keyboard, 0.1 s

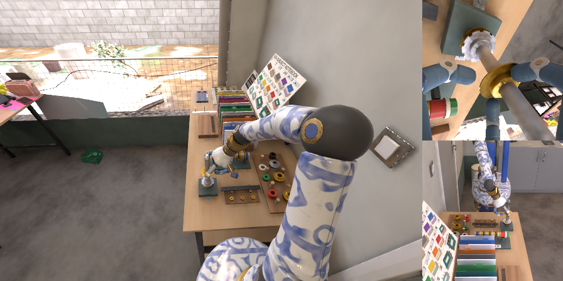R -6 603 457, -49 87 1, -87 -49 2, 43, tips 0 -29 131, 28 14 132, -24 14 131. Base. Camera 735, 0 68 74, 100 0 0

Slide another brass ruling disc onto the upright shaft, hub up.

> f17 x15
